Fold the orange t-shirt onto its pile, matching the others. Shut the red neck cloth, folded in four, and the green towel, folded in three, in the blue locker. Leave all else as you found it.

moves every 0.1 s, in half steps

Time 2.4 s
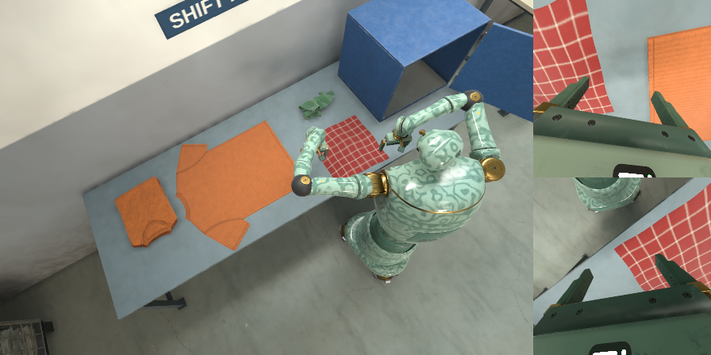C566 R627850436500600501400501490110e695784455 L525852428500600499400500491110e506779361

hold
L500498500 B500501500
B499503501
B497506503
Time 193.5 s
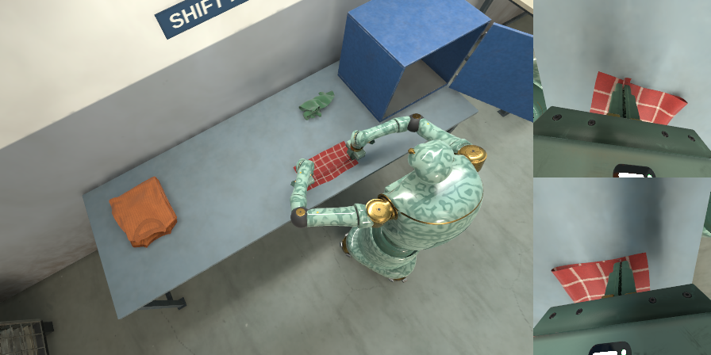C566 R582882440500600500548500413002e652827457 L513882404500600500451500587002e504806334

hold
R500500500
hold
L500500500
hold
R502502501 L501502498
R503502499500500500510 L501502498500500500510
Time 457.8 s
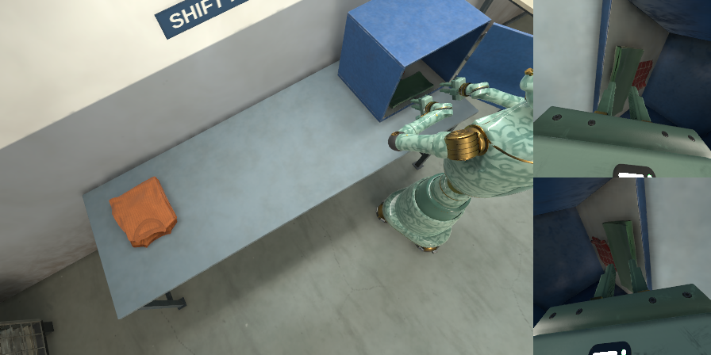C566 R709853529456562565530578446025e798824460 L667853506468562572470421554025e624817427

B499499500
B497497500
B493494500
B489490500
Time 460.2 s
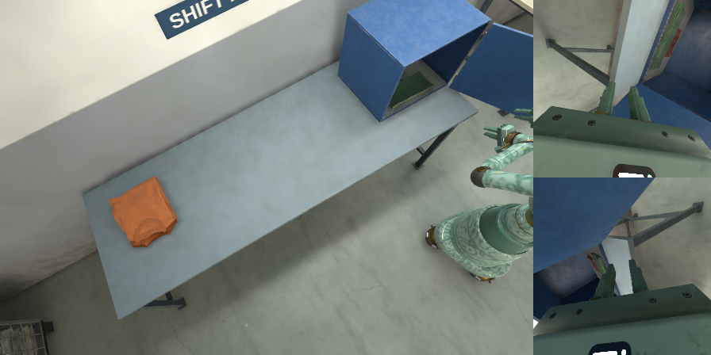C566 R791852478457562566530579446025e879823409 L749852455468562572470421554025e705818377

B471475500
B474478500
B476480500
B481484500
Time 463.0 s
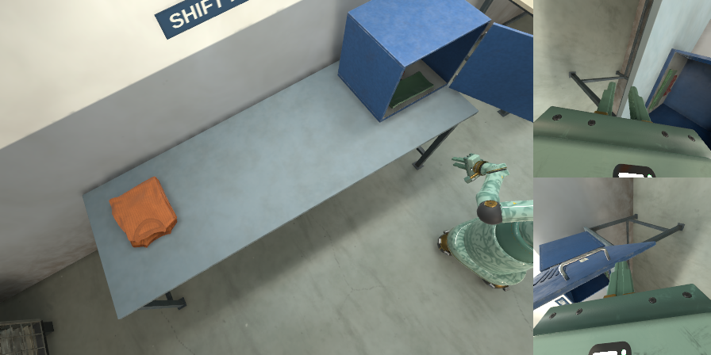C566 R858835471441556557540583461000e941779394 L703861416464572560464430562025e686791329

R526476525505482504500 L442506467496498498500
R518482523505488504500 L461504476
R512486523504490502500 L468502479
R510486522502488501500 L469502482498500499500
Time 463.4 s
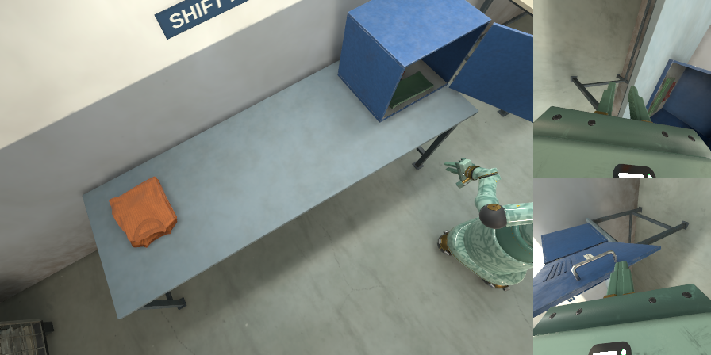C566 R862832476434554553542584467000e941772397 L694861410464573559463431562025e683784324

R509484524502486501500 L462504476497498497500
R507478534503480503500 L450504469497498497500
R505476537505480504500 L449504466496498498500
R504480530502484505500 L461502474
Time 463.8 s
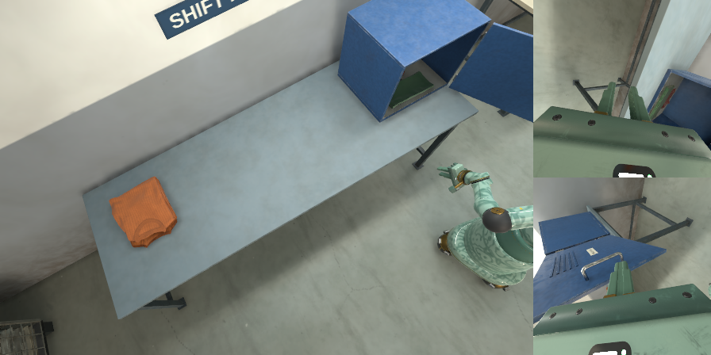C566 R863827483426551544544586474000e939776399 L684863404465575556461434564025e682779319

R503486519501490503500 L476500485498500499500
L490500493
hold
hold
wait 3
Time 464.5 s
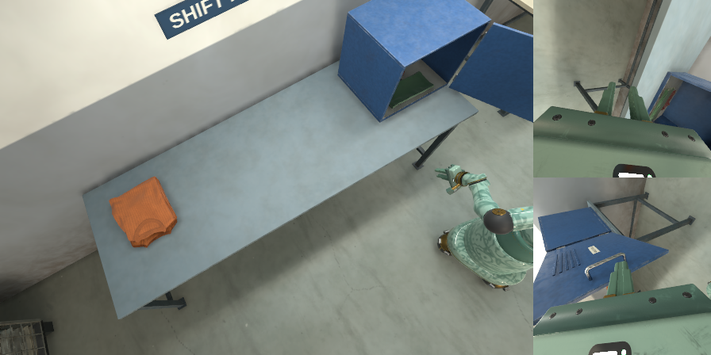C566 R864826485425550542544587475000e938778400 L682863403465575556460434564025e682777317

L502498501
hold
hold
hold
R499488502501498503500
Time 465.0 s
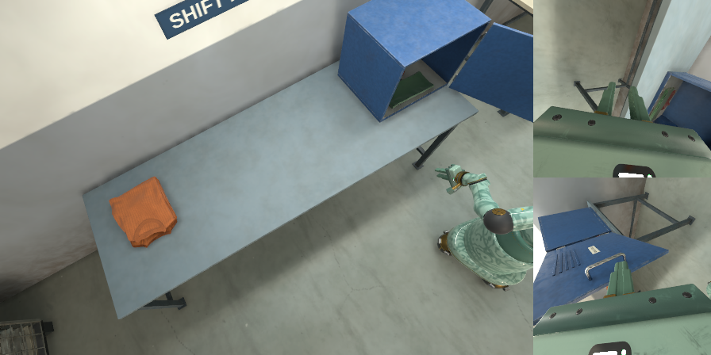C566 R864826485425550542544586475000e938778400 L682863403465575556460434564025e682777317

R494474504503496503500
R486458507503492503500
R480444511502490505500
R475436511503488508500
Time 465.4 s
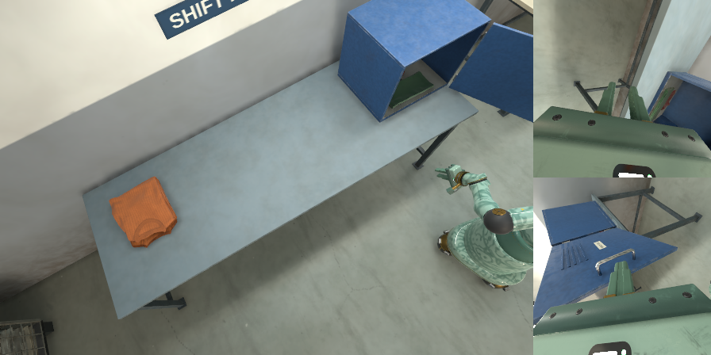C566 R862820486422548540542588479000e937777402 L682863403465575556460434564025e682777317

R470436508505486509500
R465440509505484509500
R463446509503486508500e481500529
R454450510504488506500
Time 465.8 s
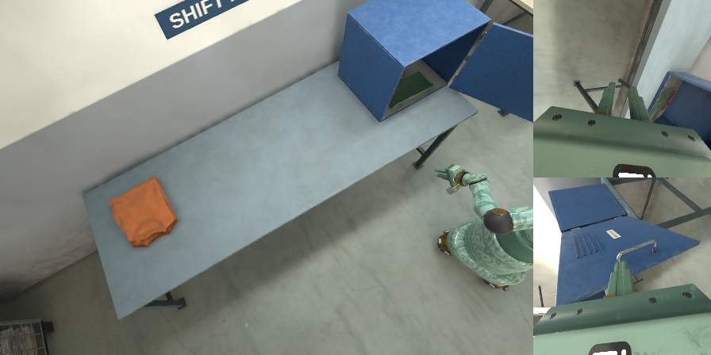C566 R854805489415541532538591486000e934778407 L682863403465575556460434564025e682777317

R446450508502490505500
R443458505502492505500
R443464500502492505500
R450476493502494505500
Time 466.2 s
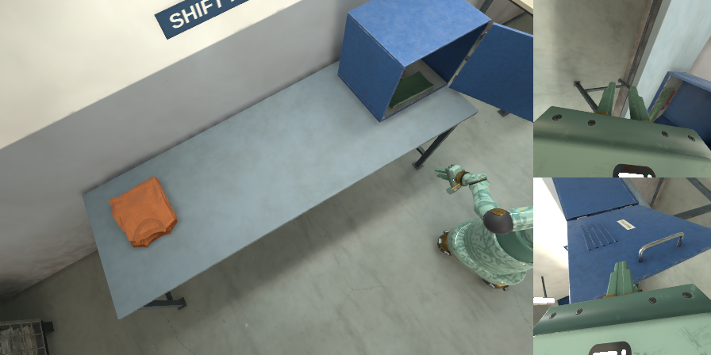C566 R843797490411538527536593489000e928779413 L682863403465575556460434564025e682777317

R464488488
R474496484501498503500
R480498480501500503500
R484500477
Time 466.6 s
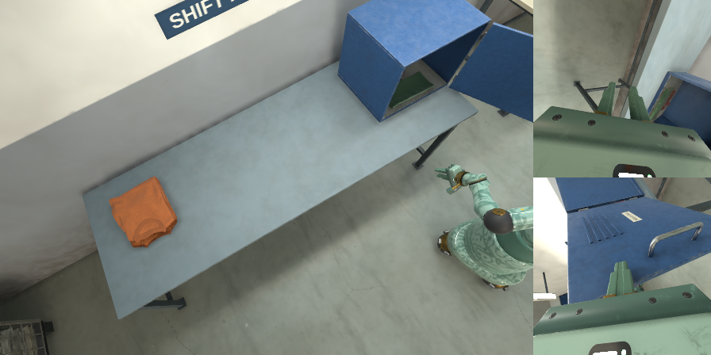C566 R835795487410535525534594491000e927780414 L682863403465575556460434564025e682777317

R485500476
R483500475501500503500
R481498474501502503500
R476498470
